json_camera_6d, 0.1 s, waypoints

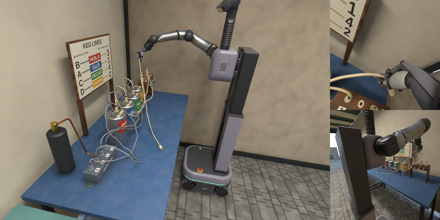R -203 -397 1458, -12 93 34, -91 -24 34, 0, tips 13 39 105, 22 40 105, 5 36 105, -8 36 47. Base. Camera 726, 5 -87 -48
{"arm": {"position": [-0.203, -0.397, 1.458], "rotation": [-0.400, 0.263, -0.878, -0.908, -0.241, 0.342], "gripper": 0.000, "thumb": [0.013, 0.039, 0.105], "index": [0.022, 0.040, 0.105], "middle": [0.005, 0.036, 0.105], "ring": [-0.008, 0.036, 0.047]}, "base": [0.000, 0.000, 0.000]}

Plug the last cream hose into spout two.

{"arm": {"position": [-0.144, -0.385, 1.465], "rotation": [-0.417, 0.395, -0.818, -0.903, -0.081, 0.421], "gripper": 0.000, "thumb": [0.015, 0.059, 0.095], "index": [0.017, 0.031, 0.101], "middle": [0.004, 0.028, 0.099], "ring": [-0.008, 0.035, 0.048]}, "base": [0.000, -0.001, 0.000]}
